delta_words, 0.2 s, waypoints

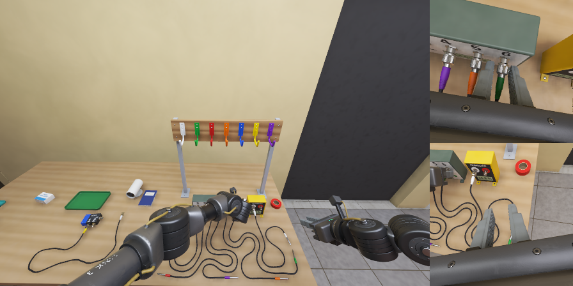R 345 560 352, -23 71 67, 94 0 33, 22. L 91 715 510, -5 81 59, 100 7 -1, 22. Base. Head 0 31. Camera 788, 0 52 85, 100 0 0

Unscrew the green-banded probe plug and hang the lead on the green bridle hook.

R right 0 L right 0 tipaway 0 B500500500 E499501
